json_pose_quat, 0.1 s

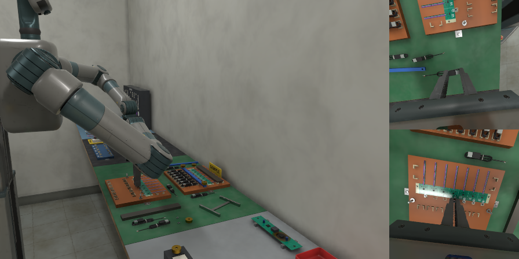R 412 41 38, 0 0 -100, 4 -100 0, 5. L 438 309 75, 0 0 -100, -100 -4 0, 33. Base. Camera 153 -1203 565, 38 90 -22, 92 -39 1
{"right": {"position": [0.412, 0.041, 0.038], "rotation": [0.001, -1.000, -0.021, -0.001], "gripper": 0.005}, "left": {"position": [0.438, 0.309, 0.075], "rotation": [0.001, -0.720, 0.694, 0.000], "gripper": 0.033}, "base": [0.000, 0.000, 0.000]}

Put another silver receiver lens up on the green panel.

{"right": {"position": [0.413, 0.040, 0.034], "rotation": [0.001, -1.000, -0.017, -0.001], "gripper": 0.000}, "left": {"gripper": 0.000}}
